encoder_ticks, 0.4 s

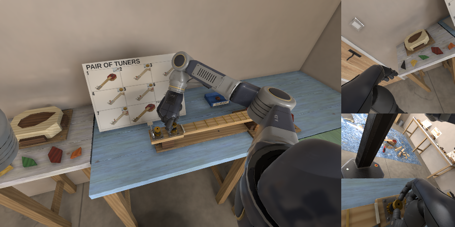R joints 53 82 -80 69 115 -105 -100, 457 -274 907, 0 0 -100, -53 85 0, 9, tips 17 30 106, 18 63 108, 7 45 62, -10 43 56, -22 42 51. L joints -14 105 67 105 -72 -107 -85, 424 389 1068, 0 0 -100, -100 0 0, 96, tips 15 12 123, 21 -106 124, 4 -106 125, -13 -107 122, -28 -104 102. Torso joints 504. Base. Camera 104 -45 1371, 62 -39 -69, -53 -85 0
2649,2979,1139,2835,3360,852,909,9,17,30,106,18,63,108,7,45,62,-10,43,56,-22,42,51,1884,3243,2815,3239,1225,827,1085,96,15,12,123,21,-106,124,4,-106,125,-13,-107,122,-28,-104,102,504,0,0,2048

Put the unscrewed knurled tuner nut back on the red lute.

2674,2962,1144,2856,3352,889,967,0,17,35,103,19,55,104,7,45,62,-10,43,55,-21,41,51,1883,3243,2815,3239,1225,827,1086,96,15,12,123,21,-106,124,4,-106,125,-13,-107,122,-28,-104,102,504,0,0,2048
